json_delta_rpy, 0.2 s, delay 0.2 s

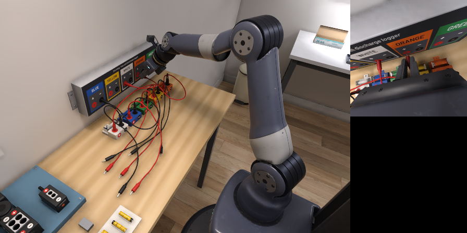R 664 -182 122, 61 1 -79, 3 -100 1, 10. Base. Camera 146 486 625, 35 -67 -66, -86 -51 7

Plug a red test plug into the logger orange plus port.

{"arm": {"position": {"x": 3.8, "y": -0.3, "z": -1.3}, "rotation": {"roll": 0.1, "pitch": -0.6, "yaw": 0.0}, "grip": 0.00}}
